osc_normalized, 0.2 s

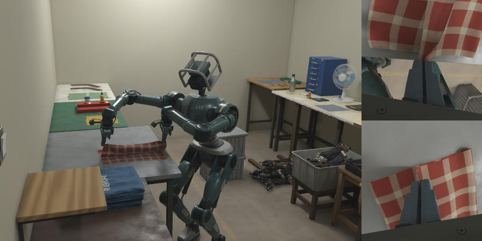R 587 -286 901, -1 -33 -94, -49 -82 29, 2. L 287 -78 901, -13 -28 -95, -50 -81 30, 2. Base. Camera 1716 1321 1639, -72 -63 -29, -67 74 2

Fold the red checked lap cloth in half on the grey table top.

[0.041, 0.066, -0.122, -0.045, 0.027, -0.002, 1.00, 0.038, 0.056, -0.123, -0.035, 0.020, -0.001, 1.00, 0.000, 0.000, 0.000]
